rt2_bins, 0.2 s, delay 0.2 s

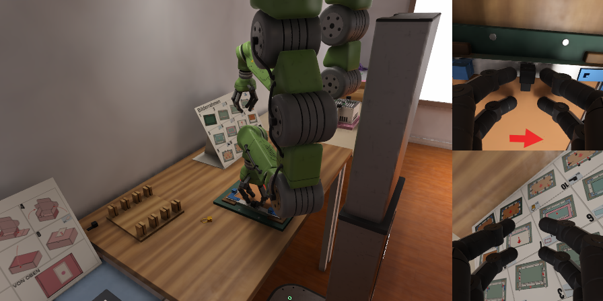R 517 -333 235, 12 -11 -99, 58 81 -1, 24, tips 18 -20 147, 18 20 147, -18 20 146, -18 -20 146. L 242 26 45, 2 -14 -99, 100 6 2, 23, tips 18 20 146, 18 -19 147, -18 -20 146, -18 20 147. Base. Camera -195 778 668, 54 -72 -44, -81 -58 -3

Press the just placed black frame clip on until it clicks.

0 128 128 128 128 128 128 206 128 128 128 128 128 128 128 128 128 128 128 128 117 127 132 128 128 128 208 128 128 128 128 128 128 128 128 128 128 128 128 128 128 128
